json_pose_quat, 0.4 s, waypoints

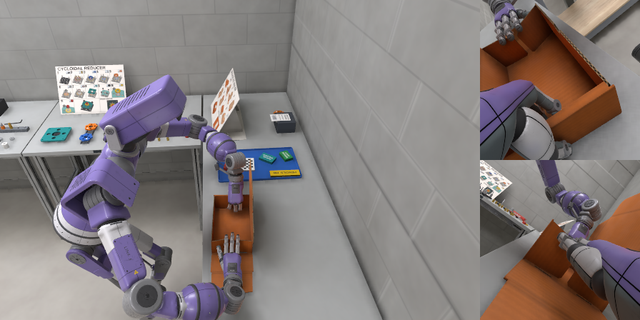R 438 -157 -5, 1 60 -80, 0 80 60, 30, tips 56 104 74, 27 145 96, 4 153 102, -18 145 97. L 449 121 18, 1 24 -97, -2 97 24, 3, tips 16 -35 123, 28 -53 123, 5 -55 122, -12 -55 120. Base. Camera 465 -899 1093, 1 78 -62, 100 -1 0
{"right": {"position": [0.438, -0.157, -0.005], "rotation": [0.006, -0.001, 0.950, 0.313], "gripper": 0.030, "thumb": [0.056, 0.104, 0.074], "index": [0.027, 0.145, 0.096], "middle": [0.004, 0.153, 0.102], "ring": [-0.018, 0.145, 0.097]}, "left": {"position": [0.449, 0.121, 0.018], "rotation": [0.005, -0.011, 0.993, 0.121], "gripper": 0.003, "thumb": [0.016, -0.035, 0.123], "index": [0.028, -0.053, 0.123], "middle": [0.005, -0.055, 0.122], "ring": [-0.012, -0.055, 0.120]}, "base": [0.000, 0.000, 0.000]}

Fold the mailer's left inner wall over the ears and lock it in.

{"right": {"position": [0.436, -0.165, 0.000], "rotation": [-0.001, -0.004, 0.964, 0.266], "gripper": 0.025, "index": [0.034, 0.134, 0.106], "ring": [-0.022, 0.132, 0.110]}, "left": {"position": [0.446, 0.120, 0.008], "rotation": [0.000, -0.002, 0.997, 0.084], "gripper": 0.000, "thumb": [0.021, -0.075, 0.101], "index": [0.020, -0.037, 0.116], "middle": [0.005, -0.051, 0.120], "ring": [-0.012, -0.054, 0.120]}}
